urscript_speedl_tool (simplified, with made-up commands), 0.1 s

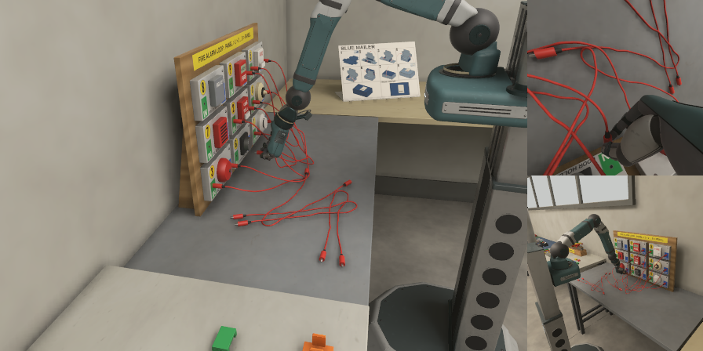R -23 543 1258, -54 54 64, -13 70 -70, 1, tips 16 36 124, 16 59 126, 7 45 63. Base. Camera 1442, -2 45 89, 100 4 0

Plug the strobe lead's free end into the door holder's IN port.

speedl(in_tool([-0.086, 0.030, 0.127, 0.04, 0.09, 0.03]), a=5)
rq_move(254)
set_thumb([0.000, 0.000, 0.000])
set_index([0.000, 0.000, 0.000])
set_middle([0.000, 0.000, 0.000])
set_base([0.000, 0.000, 0.00])
